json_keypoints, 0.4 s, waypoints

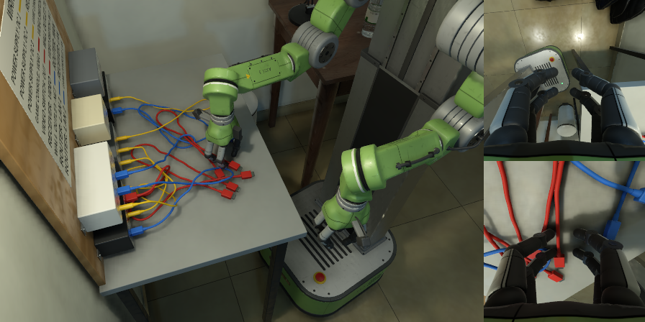R 358 -169 16, 0 0 -100, -89 -46 0, 28, tips 18 -22 146, 18 22 147, -18 22 147, -18 -22 147. L 278 198 51, 0 0 -100, 94 -35 0, 20, tips 18 18 147, 18 -18 147, -18 -18 147, -18 18 147. Base. Camera 686 432 841, -34 -53 -78, -84 54 0
{"right": {"points": [357.3, -169.2, 135.6, 378.8, -158.4, 15.6, 336.4, -180.3, 15.5], "thumb": [18.2, -21.9, 146.3], "index": [18.4, 21.8, 147.0], "middle": [-18.4, 21.7, 146.8], "ring": [-18.4, -21.8, 146.8]}, "left": {"points": [277.1, 198.5, 170.5, 296.1, 190.9, 50.6, 259.0, 204.9, 50.4], "thumb": [18.4, 18.1, 146.7], "index": [18.4, -17.6, 146.7], "middle": [-18.4, -17.8, 146.7], "ring": [-18.4, 17.7, 146.6]}, "base": [0.0, 0.0, 0.000]}

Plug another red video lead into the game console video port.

{"right": {"points": [357.5, -168.7, 172.1, 379.5, -157.7, 52.1, 336.6, -179.8, 52.0], "thumb": [18.2, -21.3, 146.3], "index": [18.4, 22.3, 146.2], "middle": [-18.4, 21.5, 146.2], "ring": [-18.4, -21.6, 146.3]}, "left": {"points": [277.3, 198.6, 170.7, 296.1, 191.0, 50.7, 258.9, 205.1, 50.6], "thumb": [18.4, 17.5, 146.7], "index": [18.4, -18.3, 147.2], "middle": [-18.4, -17.4, 147.1], "ring": [-18.4, 18.3, 147.0]}}
